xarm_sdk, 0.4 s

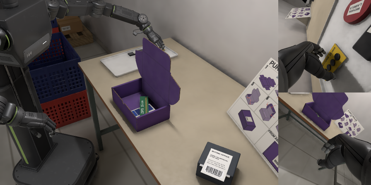R 359 -360 149, 7 5 -100, 76 64 9, 26, tips 13 20 104, 18 59 106, 4 58 105, -11 59 102, -23 61 92. L 540 587 22, 30 25 -92, -69 72 -3, 63, tips 13 -1 105, 18 -77 105, 3 -77 106, -11 -78 103, -23 -79 90. Base. Camera 882 -871 802, -25 76 -60, 96 29 -3
right.set_servo_cartesian([359.4, -359.7, 148.9, 174.8, 0.4, 129.9])
right.set_gripper_position(277)
right.move_thumb(12.9, 19.8, 104.0)
right.move_index(17.7, 59.0, 105.7)
right.move_middle(3.7, 58.5, 105.2)
right.move_ring(-10.8, 59.3, 102.2)
right.move_little(-22.5, 60.9, 91.9)
left.set_servo_cartesian([540.1, 587.3, 21.8, -177.8, 22.9, -135.6])
left.set_gripper_position(666)
left.move_thumb(12.7, -1.4, 104.8)
left.move_index(17.9, -77.5, 105.5)
left.move_middle(3.2, -76.9, 105.7)
left.move_ring(-10.8, -77.7, 102.6)
left.move_little(-23.1, -79.1, 90.2)
base.move(0.0, 0.0, 0.0)

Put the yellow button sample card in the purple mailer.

right.set_servo_cartesian([359.0, -360.1, 148.9, 174.7, 0.4, 129.9])
right.set_gripper_position(275)
right.move_thumb(12.9, 20.4, 104.0)
right.move_index(17.7, 58.5, 105.2)
right.move_middle(3.7, 58.0, 105.1)
right.move_ring(-10.8, 59.4, 102.1)
right.move_little(-22.6, 60.2, 91.9)
left.set_servo_cartesian([539.6, 586.7, 13.1, -178.0, 23.0, -135.6])
left.set_gripper_position(665)
left.move_thumb(12.8, -1.5, 104.8)
left.move_index(17.9, -76.8, 105.2)
left.move_middle(3.2, -77.1, 105.7)
left.move_ring(-10.7, -77.9, 102.5)
left.move_little(-22.8, -79.1, 90.4)
base.move(0.0, 0.1, 0.0)
